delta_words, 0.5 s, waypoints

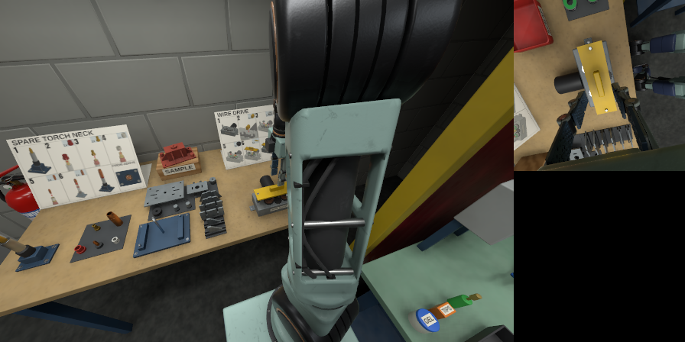R 78 449 466, -1 100 0, 32 0 -95, 50. Base. Camera 1478, 0 67 74, 100 0 0

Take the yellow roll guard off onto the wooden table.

R right 3 down 12 away 1 cw 2 close 16 B500500500
